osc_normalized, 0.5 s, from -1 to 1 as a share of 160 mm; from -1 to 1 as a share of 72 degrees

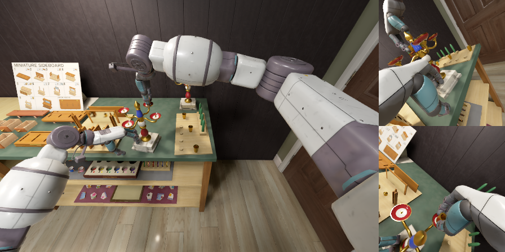R 856 -98 227, -1 2 -100, 98 -20 -1, 13, tips 21 41 153, 34 74 155, 9 75 154. L 770 40 43, 13 -34 -93, -29 88 -36, 61, tips 22 -17 153, 30 -99 155, 6 -99 155. Base. Head -24 40. Camera 218 -35 560, 71 -32 -63, -41 -91 0

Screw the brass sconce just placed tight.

[0.003, 0.007, -0.006, -0.002, 0.006, -0.684, 1.00, -0.001, -0.007, 0.000, 0.006, 0.008, 0.002, -0.004, 0.007, 0.001, 0.000, 0.000, 0.000, 0.000, 0.000, 0.000, 0.22, 0.000, 0.000, 0.000, 0.000, 0.000, 0.000, 0.000, 0.000, 0.000, 0.000, 0.000, 0.000, 0.000, 0.000]
